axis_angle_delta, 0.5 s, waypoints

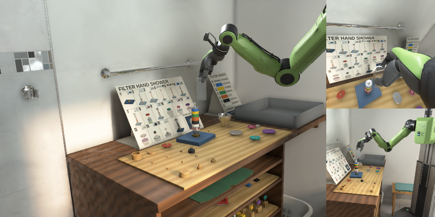R 550 -406 282, 37 7 -93, 18 -98 0, 23, tips 14 20 124, 14 72 125, 6 45 63, -10 44 55. Base. Camera 610 853 427, 9 -97 -21, -100 -8 -6

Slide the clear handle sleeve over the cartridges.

position: 0.9 0.3 0.0; rotation: 0.00 0.00 1.00 2.0; gripper: 0.7; thumb: 0.1 1.5 -0.3; index: 0.2 -1.4 -0.3; middle: 0.0 -0.1 0.1; ring: 0.0 0.0 0.0
base: 0.0 0.0 0.0
